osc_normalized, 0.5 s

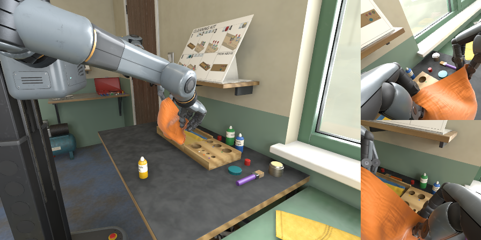R 510 -178 208, -22 42 -88, 89 45 -1, 0, tips 16 39 124, 24 51 125, 6 50 126, -13 48 121. L 469 -49 250, -2 -28 -96, -100 7 0, 0, tips 11 -40 123, 23 -47 124, 6 -53 126, -13 -48 121. Camera 375 -814 417, 18 94 -29, 98 -19 -1

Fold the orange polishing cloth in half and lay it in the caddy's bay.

[0.042, 0.028, 0.053, -0.212, -0.101, -0.121, 1.00, 0.000, 0.000, 0.000, 0.000, 0.000, 0.000, 0.000, 0.000, 0.000, 0.000, 0.000, 0.000, -0.003, 0.110, -0.109, 0.003, -0.001, 0.469, 0.99, 0.000, 0.000, 0.000, 0.000, 0.000, 0.000, 0.000, 0.000, 0.000, 0.000, 0.000, 0.000]
